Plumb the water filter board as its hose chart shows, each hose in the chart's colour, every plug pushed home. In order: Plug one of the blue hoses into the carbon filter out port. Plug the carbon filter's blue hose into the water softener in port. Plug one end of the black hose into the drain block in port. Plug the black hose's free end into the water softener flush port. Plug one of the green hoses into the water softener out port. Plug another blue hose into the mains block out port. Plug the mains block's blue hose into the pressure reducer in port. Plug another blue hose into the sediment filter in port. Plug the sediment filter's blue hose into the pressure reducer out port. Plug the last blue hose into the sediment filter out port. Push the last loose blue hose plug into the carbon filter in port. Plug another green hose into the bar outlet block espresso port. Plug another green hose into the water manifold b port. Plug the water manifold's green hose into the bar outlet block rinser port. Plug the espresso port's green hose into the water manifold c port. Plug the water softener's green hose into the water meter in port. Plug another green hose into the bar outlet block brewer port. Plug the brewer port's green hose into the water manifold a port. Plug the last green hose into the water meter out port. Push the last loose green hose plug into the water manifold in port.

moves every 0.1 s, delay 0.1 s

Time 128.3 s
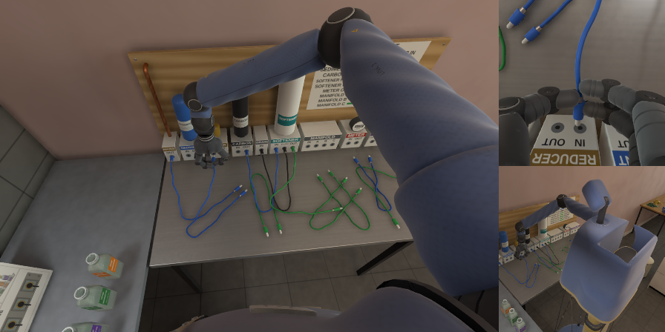C551 R457693408500600507400500493001t500485659i515506661m485512660e550553383 E491551

R498513515t500511494i500491495m500490495
R498506509
R499500502t500510494m500491495
R499498499501500500500
hold
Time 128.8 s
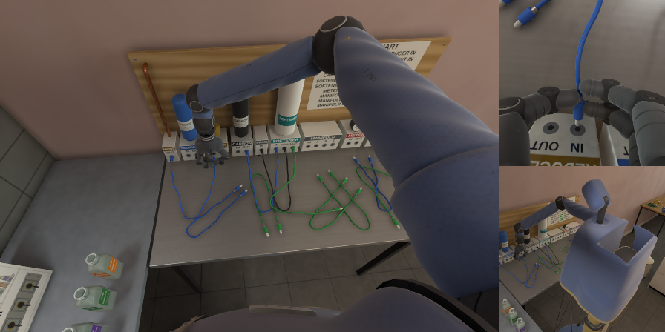C551 R457698412500600506401500489001t500485659i515506661m485512660e548557382 E491551

hold
R499498502
R498498505
R498498506
R499498504
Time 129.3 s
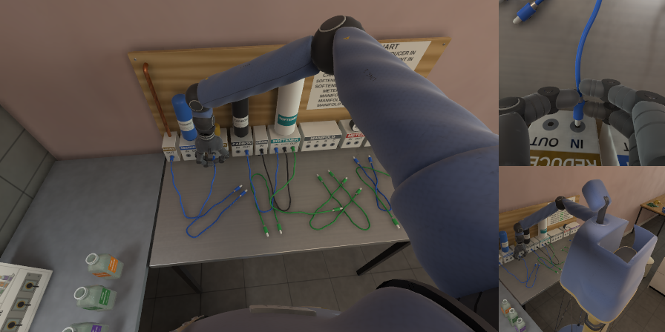C551 R457698414500600507401500489001t500485659i515506661m485512660e547557383 E491551

R499498504e495501500
R499498505500500500500e494500500
Rt500511493m500490495
R499498502t500513492i500489493m500488494
Rt500515491i500488492m500487493
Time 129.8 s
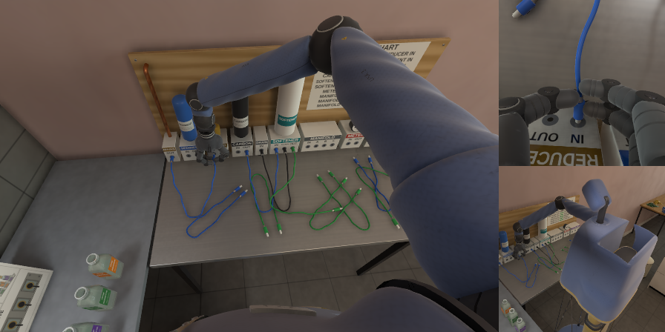C551 R457698416500600506401500489001t500485659i515506661m485512660e546557383 E491551

Rt500517489i500486491m500485492
Rt500518488i500485490m500484491
Rt500520487i500483489m500482490
R499498501t500520486
R498498502
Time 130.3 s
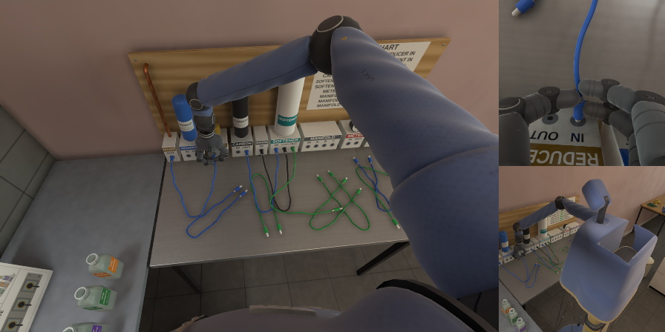C551 R457698417500600506401500489000t500486659i515505661m485512660e546557383 E491551

R498498504
R499498506m500482490
R499497508
R498497510
R498497511
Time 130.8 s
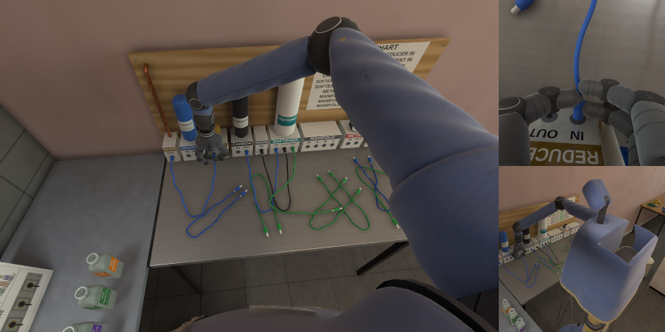C551 R456698419500600506401500489000t500486659i515505661m485511660e545558383 E491551

R498498509
R498498510
R498498509
R499498504
R499498498
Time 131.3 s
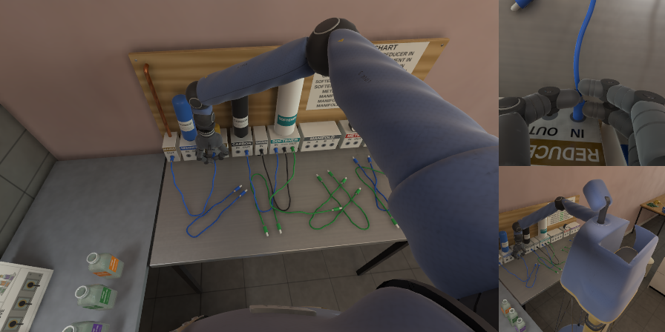C551 R456699420500600506401500489000t500486659i515505661m485511660e544558384 E491551

R500498497
hold
hold
Rt500518487i500486490m500484491
R499498498t500508494i500498495m500494496
Rt500497499i500511498m500505499
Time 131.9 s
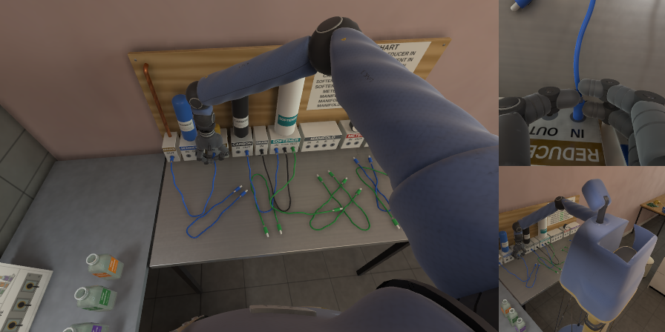C551 R456698418500600507401500489000t500486659i515505661m485511660e546558382 E491551

Rt500492500i500515499m500509500
Rt500492501i500513500m500509501
Rt500494500i500508501m500506501
Rt500498500i500503501m500502500
Ri500499500
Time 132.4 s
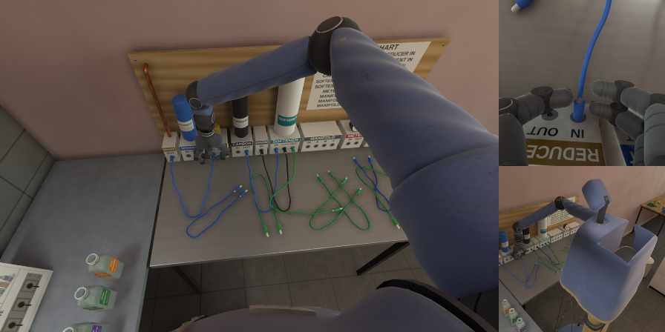C551 R456698418500600507401500489021t500478659i515521660m485521660e546558382 E491551

R500494497t500498500i500502500m500502500
R500485493
R503477488500503500500m500502500e507486501
R509475481500509500500
R518482474499518500500
R525493470499527500500
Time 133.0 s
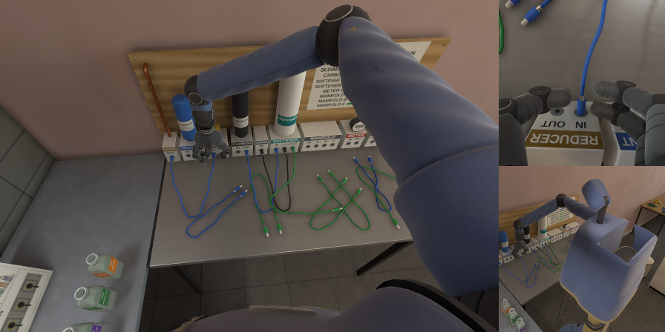C551 R458690413500600507400500495025t500476659i515523660m485523660e550552383 E491551

R529501468499532500500e530512499
R530503467499534500500e530513498
R529506468499533500500e529516497
R527512469499530499500
R521521475499524499500
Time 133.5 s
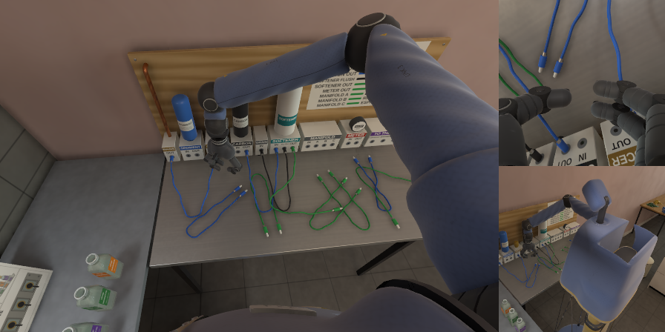C551 R473690397502600505414499550025t500476659i515523660m485523660e567557382 E491551

R512530485500515500500
R505533493500506500500
R501528498e497519498
R499518499500500500500e497511499
R499506499e497503500
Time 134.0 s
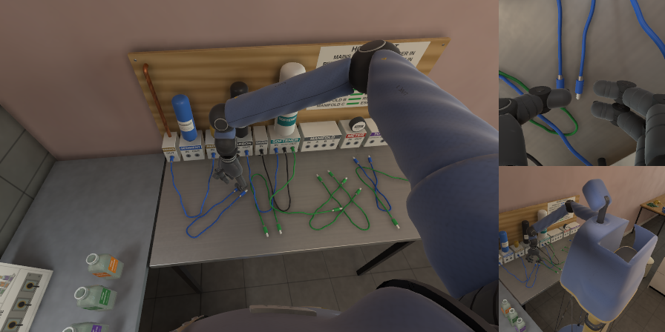C551 R480705389504600504429500570025t500476659i515523660m485523660e571569380 E491551

Re499501500
hold
hold
R498508499500501500500
R498517498
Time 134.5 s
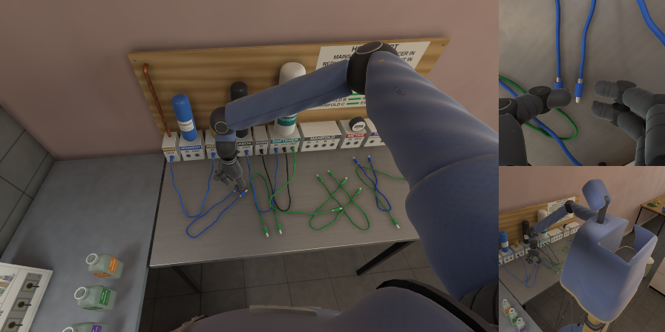C551 R480707390504600504429500570025t500476659i515523660m485523660e571571380 E491551

R498522497
R497520499500501500500
R496515501
R495509503
R493505505501500500500
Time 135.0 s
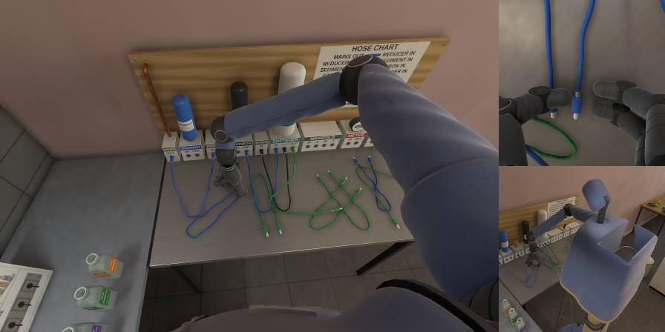C551 R479718389504600503430501571025t500476659i515523660m485523660e568577379 E491551

R493505505t500505500i500496500m500496500
R496504503t500506500i500495500m500495500
R498502500i500495500m500495500
Rt500504500i500495500m500495500
Ri500495500m500495500
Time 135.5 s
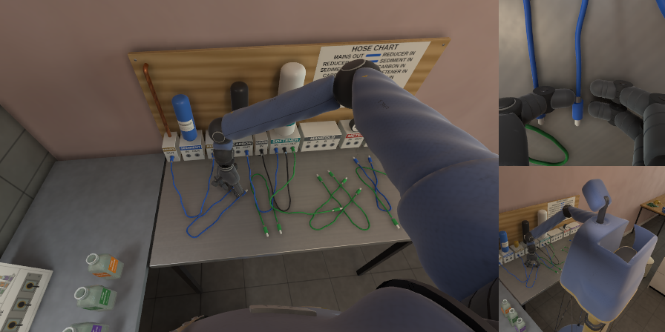C551 R477720392504600504430500571015t500481659i515519660m485519660e566579379 E491551

Rt500503500i500495500m500495500
Rt500503500i500495500m500495500
Rt500499500i500495500m500499500
Ri500495500
Ri500495500
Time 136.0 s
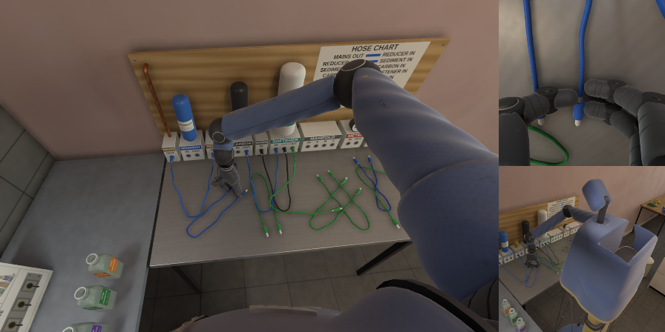C551 R476720392504600504430500571007t500484659i515511660m485514661e566579379 E491551

Rt500504498i500499499m500496498
Rt500509496i500497497m500493497
Rt500511495i500495496m500491496
R500499499t500510495m500491496
Ri500494497
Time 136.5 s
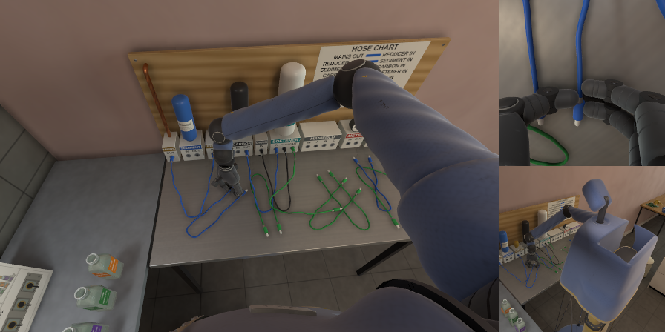C551 R477720392504600504430500571003t500485658i515509659m485512660e566580379 E491551

Rt500509495
Rm500491496
Ri500494497
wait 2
R499498499
R499494499
R499490499e502494501
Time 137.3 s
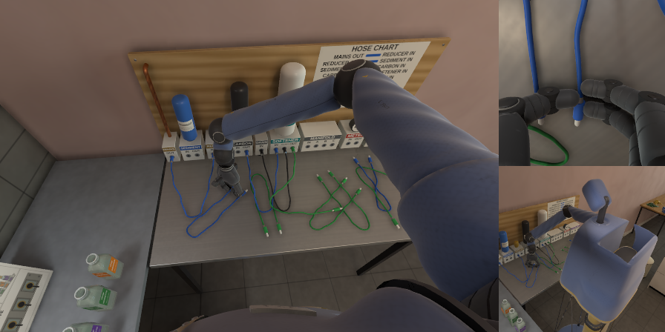C551 R477720392504600504430500571002t500486658i515508659m485512660e566579379 E491551

R499483499e502488502
R499478498
R499483499
hold
hold
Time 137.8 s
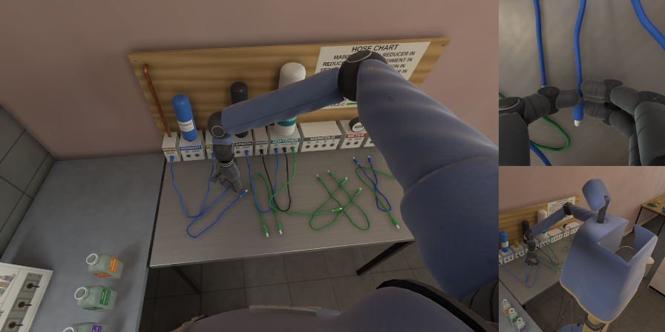C551 R477713392504600504430500571002t500486658i515508659m485512660e567574380 E491551

hold
R499487498t500512493i500492495m500489494
R499472498t500517489i500487492m500484491
R495456500500497500500t500519487i500486491m500482490e501472504
R487449502500492500500
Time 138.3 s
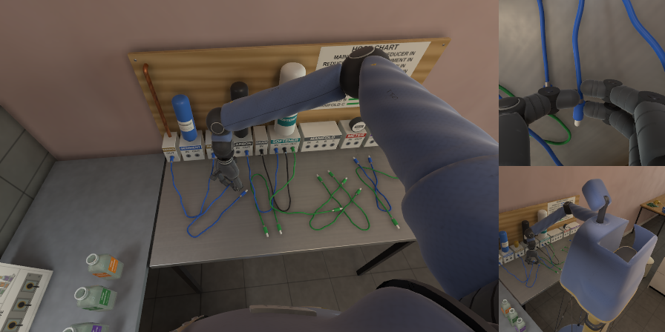C551 R477708391504600504430500571001t500486658i515507659m485512660e568571380 E491551

R467459505500482499500
R448477508500471499500t500518488e453483504
R437492510500465499500e440488502
R435499511500464499500e437492499
R436503510501464499500i500487491e437497496
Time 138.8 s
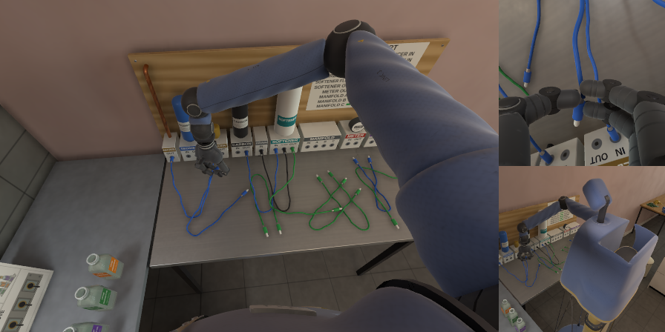C551 R457692396502600505408500538000t500487658i515507659m485512660e551559383 E491551

R441503511501465500500e444498493
R455505515501473501500e455501493
R470509520501483501500e467504493
R485515520501492501500
R494513520
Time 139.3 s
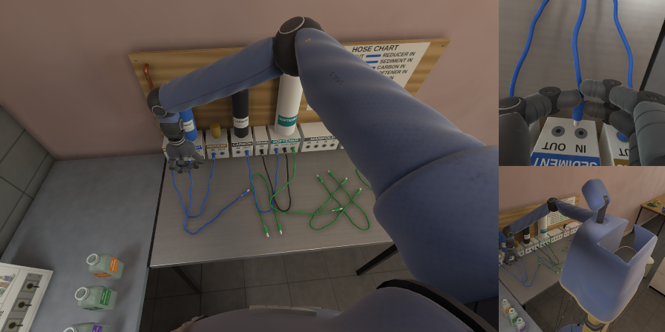C551 R430695404500600506401501485000t500487658i515507659m485512660e524557380 E491551

R499508511
R500502503
R500498499501500500500
hold
hold
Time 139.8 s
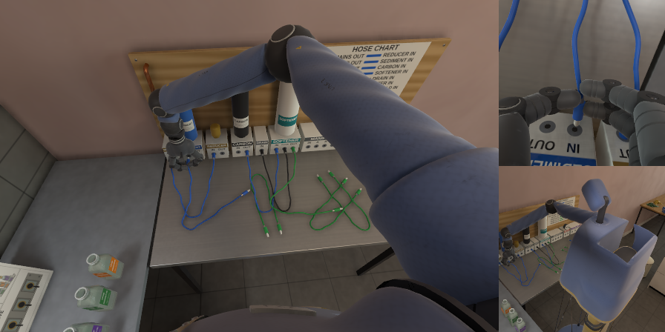C551 R429699410500600507401501483000t500487658i515507659m485512660e521560379 E491551

R499499499t500516490i500488493m500484492
Rt500514492i500490494m500485493
Rt500512493i500492495m500487494
Rt500510495i500493496m500489495
R500498500t500508496i500495497m500491496
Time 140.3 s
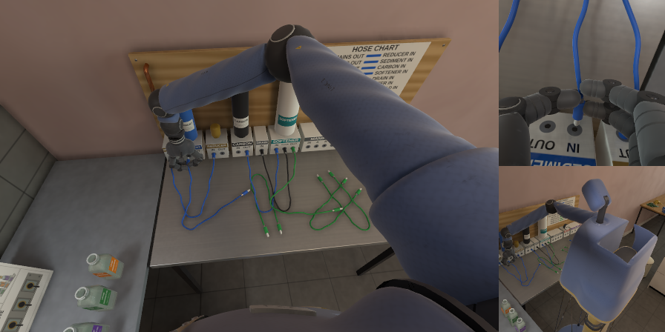C551 R429699410500600507401501483000t500487658i515507659m485512661e521560379 E491551

R500498504t500506497i500497498m500492497
R499498506t500504498i500498498m500494497
R499499505i500498498m500494497
R499499504i500497498
R499499505i500496498m500493497
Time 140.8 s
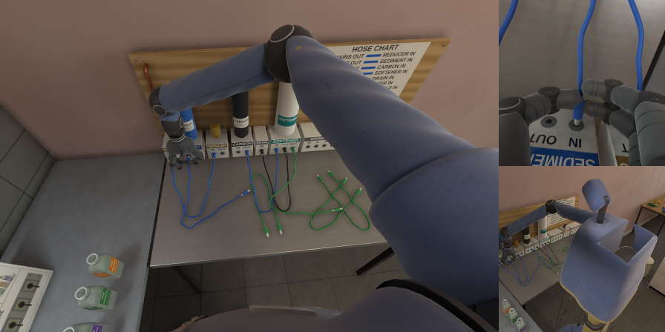C551 R429699413500600507401501483003t500486659i515509661m485512662e520560379 E491551

R499498504t500506497
Ri500495497m500493496
R499498502
R499499502t500507496i500494497m500492496
hold
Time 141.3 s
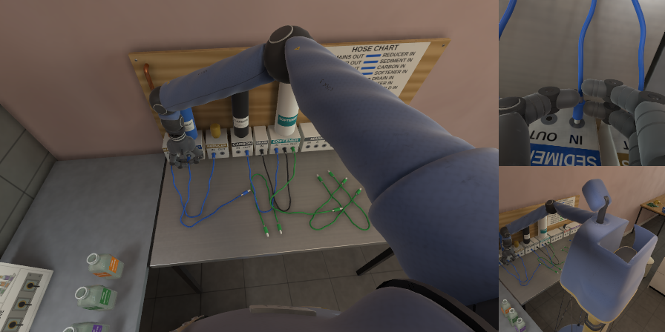C551 R429699414500600507401501483002t500486659i515509661m485512661e520560379 E491551

R498498500
R498496498t500508495i500494496m500491495
R498495499
R498496502t500509495i500493496m500490495
R498497505i500494496m500491495
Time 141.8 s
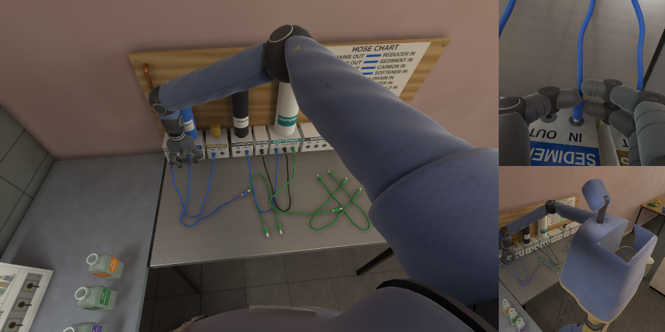C551 R428698414500600507401501483002t500486659i515508660m485512661e520560379 E491551

R498498506t500506497i500496498m500493497
R498498507t500504498i500498499m500495498
R498498510
R498497511
R498498510
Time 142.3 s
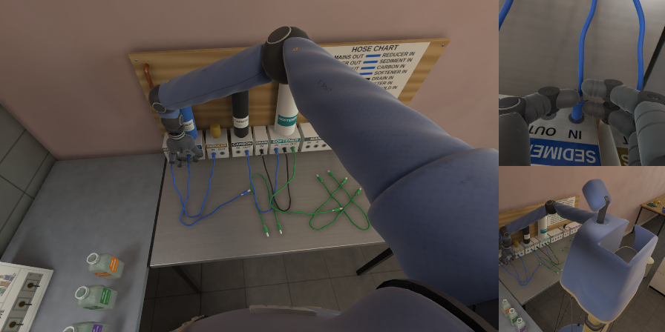C551 R428698417500600507401501483002t500486659i515509661m485512661e518561379 E491551

R498498511
hold
R498498507
R499497501
R499497498
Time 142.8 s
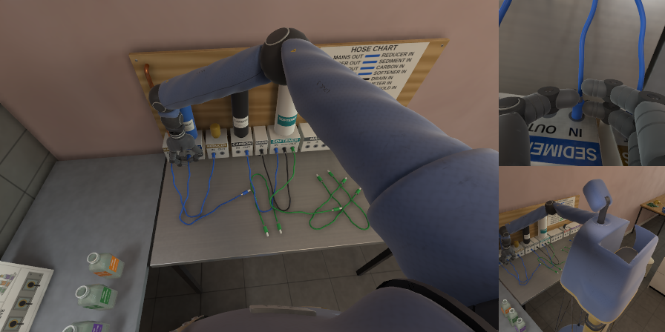C551 R428698418500600507401501483003t500485659i515509661m485511661e518561380 E491551

Re498498500
hold
hold
hold
hold
